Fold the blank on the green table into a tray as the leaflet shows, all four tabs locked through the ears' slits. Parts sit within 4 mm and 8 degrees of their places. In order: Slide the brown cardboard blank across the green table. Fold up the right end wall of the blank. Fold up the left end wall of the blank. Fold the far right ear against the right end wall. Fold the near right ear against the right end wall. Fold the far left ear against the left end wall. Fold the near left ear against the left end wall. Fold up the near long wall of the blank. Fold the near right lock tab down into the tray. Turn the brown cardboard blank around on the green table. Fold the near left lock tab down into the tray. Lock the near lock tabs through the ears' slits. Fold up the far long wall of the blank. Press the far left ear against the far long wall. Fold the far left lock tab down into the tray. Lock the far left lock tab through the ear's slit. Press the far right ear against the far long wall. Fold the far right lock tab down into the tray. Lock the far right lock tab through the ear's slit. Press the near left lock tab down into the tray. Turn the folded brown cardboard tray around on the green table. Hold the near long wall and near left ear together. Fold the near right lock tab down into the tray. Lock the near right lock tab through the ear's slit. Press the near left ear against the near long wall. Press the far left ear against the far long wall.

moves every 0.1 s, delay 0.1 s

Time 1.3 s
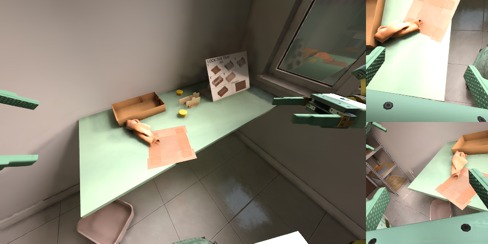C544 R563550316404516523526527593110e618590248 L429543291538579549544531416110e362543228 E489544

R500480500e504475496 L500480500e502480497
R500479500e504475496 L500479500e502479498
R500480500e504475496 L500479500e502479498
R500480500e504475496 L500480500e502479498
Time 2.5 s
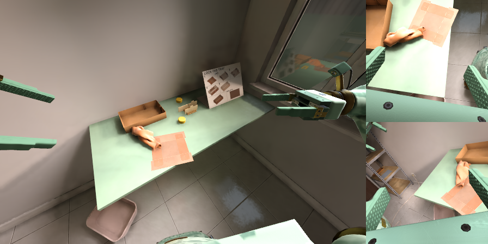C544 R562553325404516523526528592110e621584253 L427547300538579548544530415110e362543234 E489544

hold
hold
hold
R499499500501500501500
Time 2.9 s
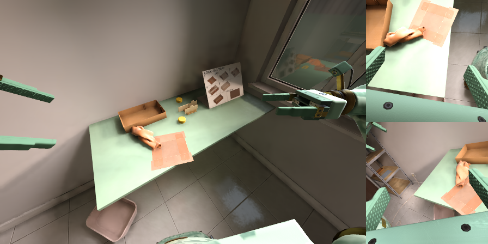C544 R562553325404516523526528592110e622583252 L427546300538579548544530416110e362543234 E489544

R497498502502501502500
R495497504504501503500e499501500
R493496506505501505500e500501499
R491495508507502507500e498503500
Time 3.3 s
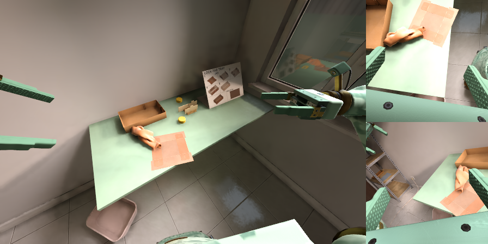C544 R560552327404512524526525593110e621584252 L428546300538579548544530416110e362543234 E489544

R488493511508504508500e496506500
R487491513509505510500e494507500
R487491514510506512500e493509500
R487490516510508513500e493510500
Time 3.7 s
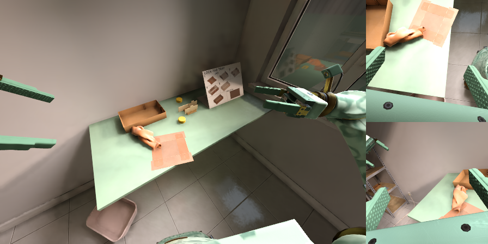C544 R555549332405496530529517594110e620586253 L428546300538579548544531416110e362543234 E489544

R488490519509511515500e492510500
R490491521508513515500e491510499
R492493522506515516500e490511499
R494496524503517516500e489512500
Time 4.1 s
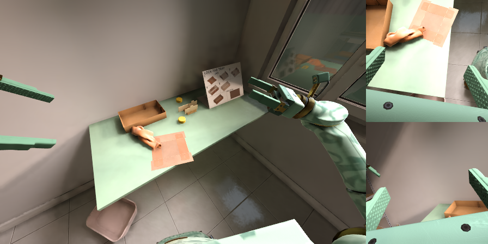C544 R550546340414473542541512591110e617590253 L428546300538579548544531416110e362543234 E489544

R496502526500519515500e489513500
R497508527497520513500e488512500
R499517528494522511500e487512500
R499525526490522508500
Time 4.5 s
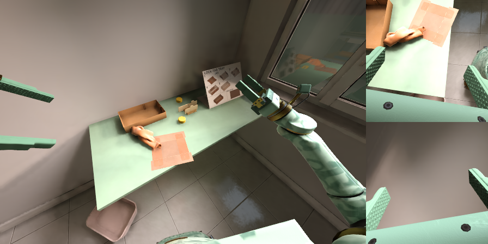C544 R548547351435458564560523576110e612595253 L428546300538579548544530416110e362543234 E489544

R497535523486522505500
R495542519483520502500e488511500
R492550513480518498500e487510500
R489556507478516494500e488509500
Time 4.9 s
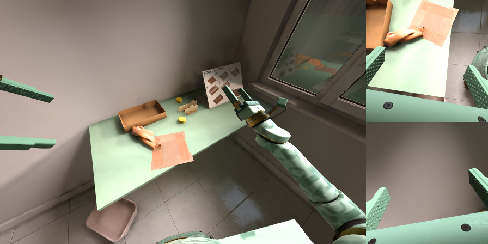C544 R547563360460471587578540549110e606600254 L428546300538579548544530416110e362542234 E489544

R486558499477513491500e488508500
R483560492476510489500e489508501
R482559486476507487500e489507501
R482554481478504485500e490506502
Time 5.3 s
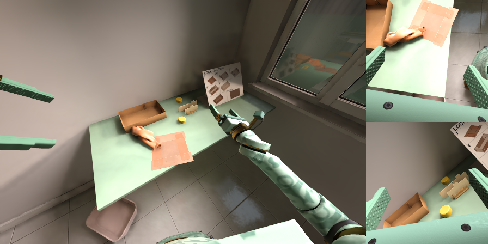C544 R540588359475507597590540520110e601604253 L428546300538579548544530416110e362543234 E489544

R482550476479501484500e490506502
R482546473480499484500e490506501
R483540471481497484500e490505501
R486533472484495485500e492504501
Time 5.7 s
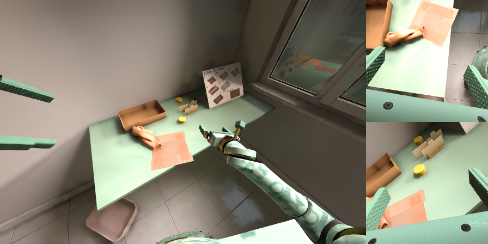C544 R533609348482540590597522510110e596607253 L428546300538579548544530416110e362543234 E489544

R489528474486495487500e493504501
R491522477489495488500
R493516481491495490500
R494512485493496493500
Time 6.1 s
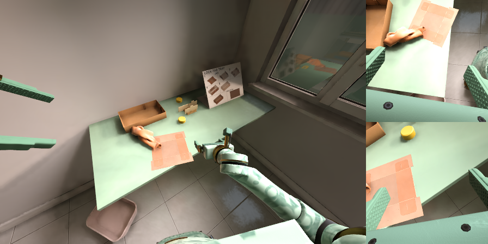C544 R528620338485558580599505515110e593608253 L427546300538579548544530416110e362543234 E489544

R496508489495497495500
R498504494
hold
R500500499
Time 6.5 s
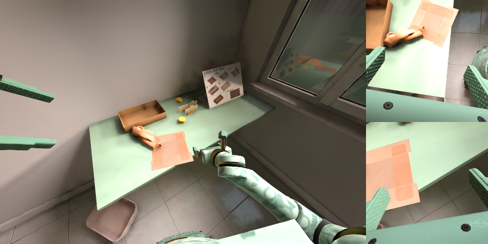C544 R526623334486564576598500518110e592609253 L428546300538579548544530416110e362543234 E489544

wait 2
E497500
E481503
E453508
E419514
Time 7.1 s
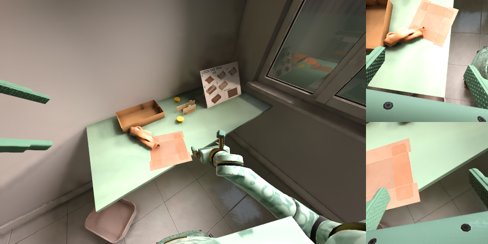C545 R522623335483564575598500522110e591609256 L425546298536579550547530417110e362542229 E487545

E388519
E366523
R501500500500500499500 E359524
E365523
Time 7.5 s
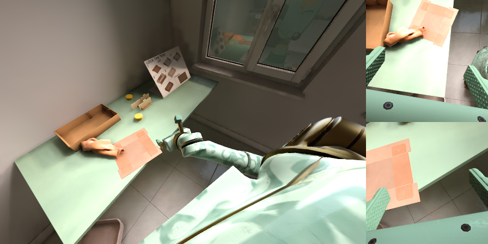C549 R473621336451564559577500563110e569608296 L403545259510579560579530447110e377541169 E461549

R500500500 E386520
E418514
hold
hold
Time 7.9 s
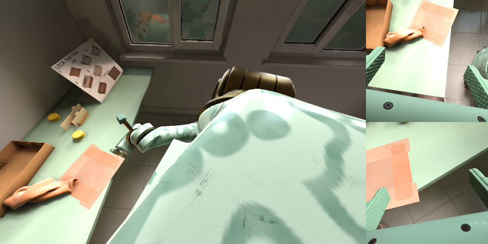C554 R429620314430564531540500591110e532606322 L401543214481579558595530489110e419540122 E434554

hold
hold
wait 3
B500499501
B501494503
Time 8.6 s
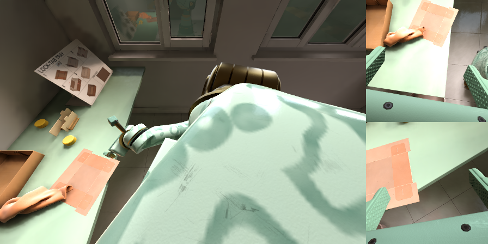C554 R426620311429564528537500593110e528606324 L402543210479579557595530493110e424539119 E431554

B503486506
B504478510
B506470514
B507462518
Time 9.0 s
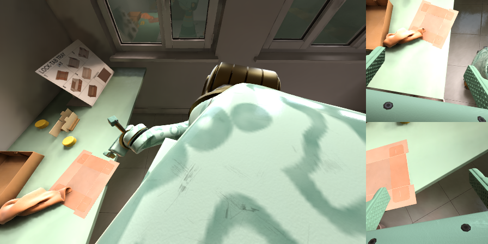C554 R426620311429564528537499593110e528606324 L402543210479579558595530493110e424539119 E431554

B509455522
B510449524
B512444527
B513440529
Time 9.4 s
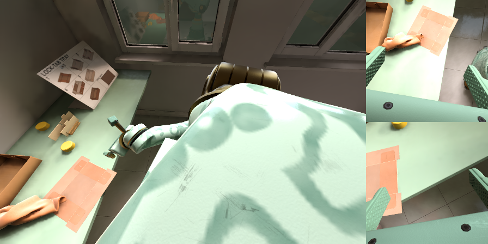C554 R426620312429564528537499593110e528606324 L402543210479579558595531493110e424539119 E431554

B513436530
B513434531
B514433532
B514433532
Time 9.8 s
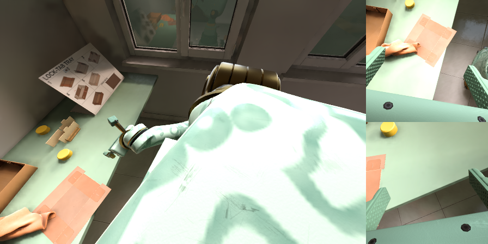C554 R426620311429564528537500593110e528606324 L402543210479579558595530493110e424539119 E431554

B514434531
B513436530
B513439529
B512444527
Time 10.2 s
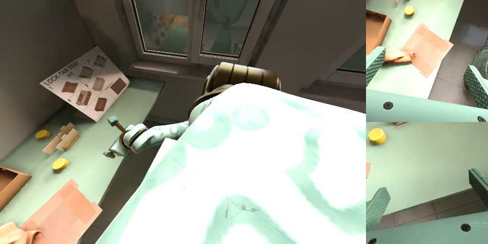C554 R426620311429564528537500593110e528606324 L402543210479579557595530493110e424539119 E431554

B510450524
B509455521
B507462518
B505470514
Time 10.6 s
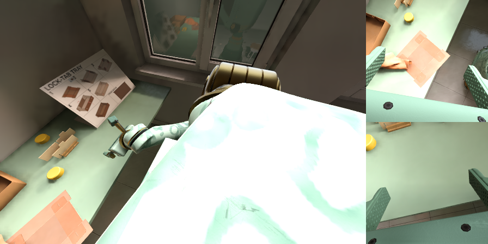C554 R426620311429564528536500593110e528606324 L402543210479579557595531493110e424539118 E431554

B504478511
B503487506
R500499498500500500500
R500499499
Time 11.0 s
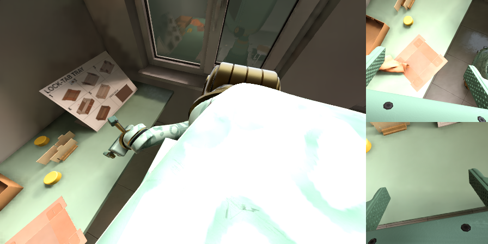C554 R426620311429564528536500593110e528606323 L402543210479579557595531493110e424539118 E431554

hold
hold
hold
hold
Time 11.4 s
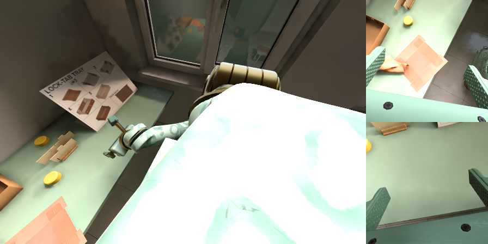C554 R426620311429564528536500593110e528606324 L402543210479579558595531493110e424539119 E431554

hold
E502500
E517500
E545500
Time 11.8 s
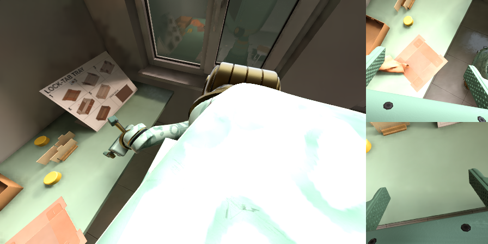C554 R426620312429564528537500593110e528606324 L402543210479579558595530493110e424539119 E431554

E579500
E610500
E634500
E647500
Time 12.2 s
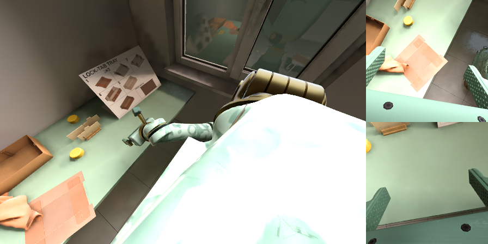C554 R449620328439564546560500580110e551606313 L399543236495579561590530468110e396539143 E447554

E649500
E639500
E617500
E586500
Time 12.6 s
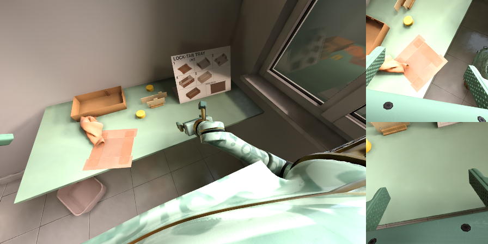C554 R514620339477564573595500530110e588606267 L420543294532579552554530421110e363539219 E482554

E551500
hold
hold
hold
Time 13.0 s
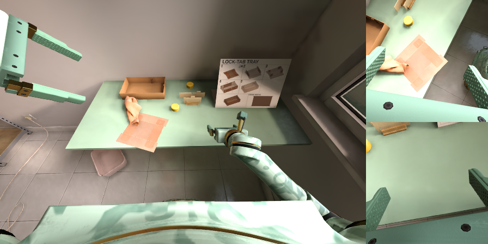C554 R544620330500564577600500501110e594606239 L441543314546579541529530409110e365539260 E499554

hold
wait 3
L502500499500501500500
L505501499500503498500
L511501499501507496500
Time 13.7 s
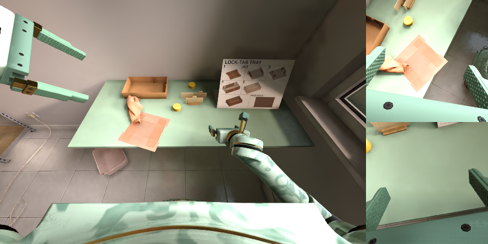C554 R545620329500564577600500500110e594606238 L442543314546579540527530409110e365540261 E500554

L516502498501510495500e500504501
L521502497501512493500e501503502
L525500496502514489500e501505500
L529498494502516486500e501509501
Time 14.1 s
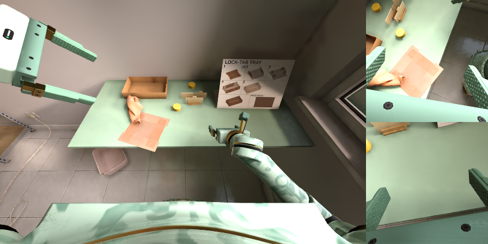C554 R545620329500564577600500500110e594606238 L448544314557575534517530406110e365541262 E500554

L532496494502516483500e501512502
L534492494503515479500e502513502
L534487495503514475500e502514501
L531482498503511472500e502514500
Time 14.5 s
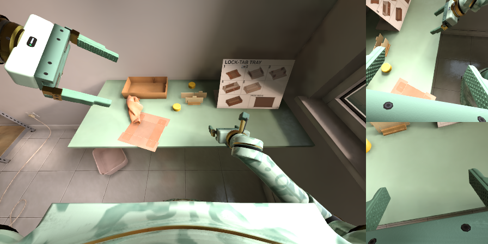C554 R545620329500564577600500500110e594606238 L462543311579558521503531405110e366545263 E500554

L526478504502506470500e502515499
L520476511501500468500e503517498
L513476520500494467500e504519498
L503481530498488468500e504519497
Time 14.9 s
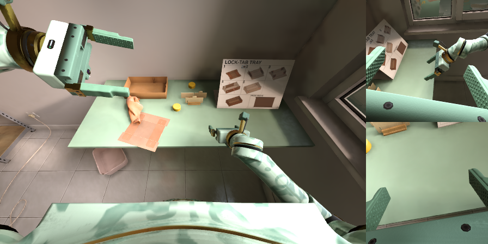C554 R545620329500564577600500500110e594606238 L473535312597520514507532405110e367552264 E500554

L494489540495482471500e503519496
L485501547492477475500e504519495
L478515552489473480500e504520494
L472532553485470486500e504520493
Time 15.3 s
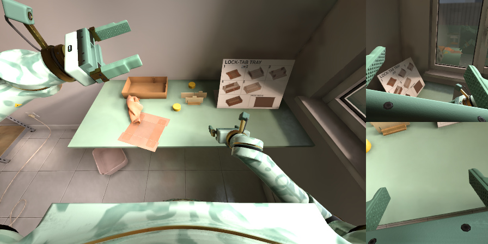C554 R545620329500564577600500500110e594606238 L471530328591481537540516410110e369559262 E500554

L467548550482469491500e504519492
L465564543479470498500e504518490
L465574533477471503500e504516490
L467582520475474507500e504515491
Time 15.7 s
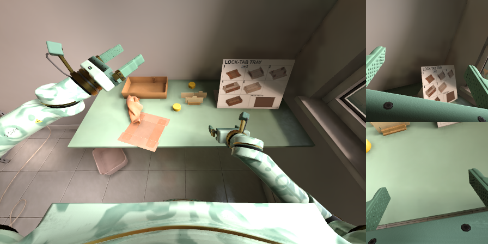C554 R545620329500564577600500500110e594606238 L458549348564485575575490434110e371567259 E500554

L469585507474478511500e503514490
L472584496473482513500e503513490
L475579487474486514500e504511491
L479571480476490514500e503509492
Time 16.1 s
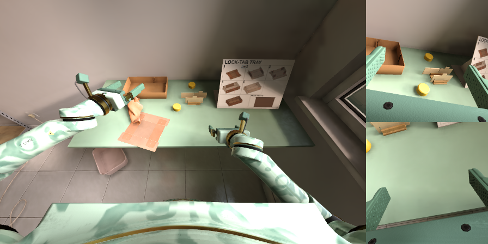C554 R545620329500564577600500500110e594606238 L445583353536523591593484467110e372573254 E500554

L482562477478493513500e503508493
L486552476481495511500e502507494
L489542477484497510500e502506495
L492531480487499508500e502504496
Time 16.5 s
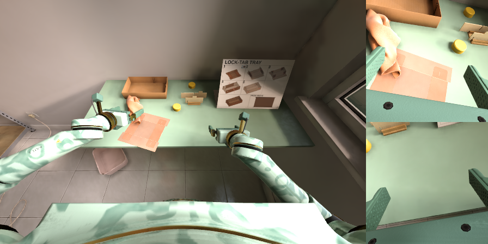C554 R545620329500564577600500500110e594606238 L437610344519555582598494482110e373577251 E500554

L495520486491500505500e501503497
L497510492495499503500
hold
hold
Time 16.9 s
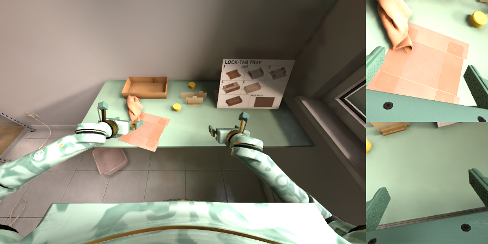C554 R545620329500564577600500500110e594606238 L435620337512567574599500483110e374578250 E500554

hold
L504518510499503500487
L507536521498505500474
L509543526498506500500
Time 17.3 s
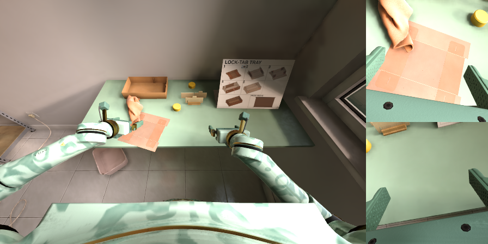C554 R545620329500564577600500500110e594606238 L435622339513567573598500482099e375580251 E500554

L510542525498506500488
L509540523499505500500
L508537521499505500493
L507531518499504500500
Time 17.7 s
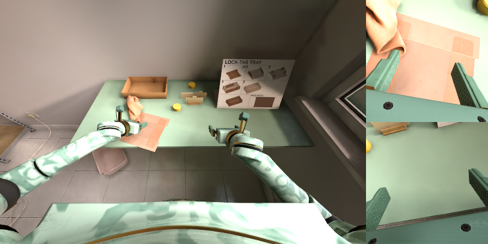C554 R545620329500564577600500500110e594606238 L439641349519570569597500474072e383587258 E500554

L506523514499503500500
L503512507
L501503502
hold
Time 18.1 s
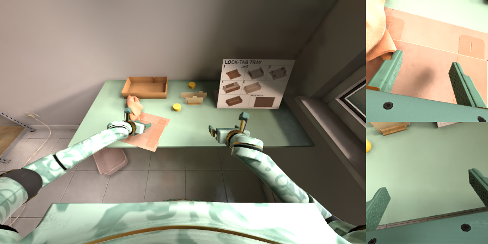C554 R545620329500564577600500500110e594606238 L442651355522571567595500470065e389589263 E500554

hold
L500507500
L500514500
L500516499
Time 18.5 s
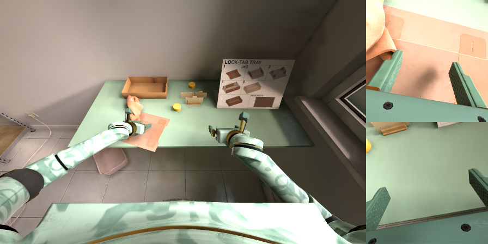C554 R545620329500564577600500500110e594606238 L442654355522571567595499470065e389590263 E500554

L499513499
L500508499
hold
hold
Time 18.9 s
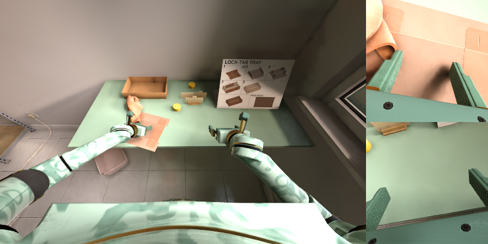C554 R545620329500564577600500500110e594606238 L442657355522571567595500469065e391592263 E500554

hold
L507502498499499500500
L515502496499497500500
L523502495499496500500e519516494
L528502493499495499500e524519494
